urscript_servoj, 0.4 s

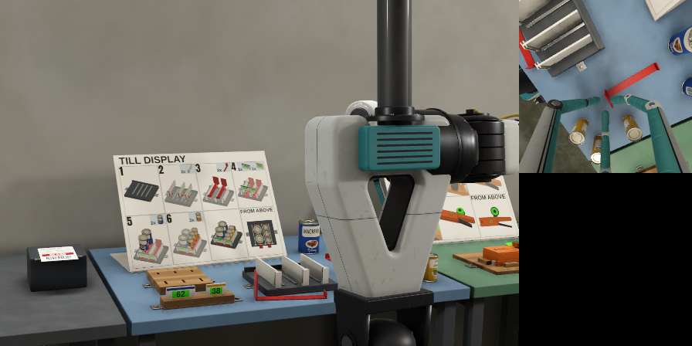R joints 87 64 -76 99 -93 97 -82, 517 -310 909, 0 0 -100, 44 -90 0, 24, tips 0 -18 199, 16 9 199, -16 9 199. Torso joints 291. Base. Camera -892 672 1298, 88 -44 -14, -45 -89 2
servoj([1.5207, 1.1112, -1.3303, 1.7242, -1.6174, 1.7000, -1.4261])
rq_move(220)
set_thumb([0.000, -0.018, 0.199])
set_index([0.016, 0.009, 0.199])
set_middle([-0.016, 0.009, 0.199])
set_torso([0.291])
set_base([0.000, 0.000, 0.0000])

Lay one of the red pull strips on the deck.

servoj([1.4961, 1.1247, -1.3380, 1.7182, -1.6331, 1.6717, -1.4629])
rq_move(221)
set_thumb([0.000, -0.019, 0.199])
set_index([0.015, 0.009, 0.199])
set_base([0.000, 0.000, -0.0001])
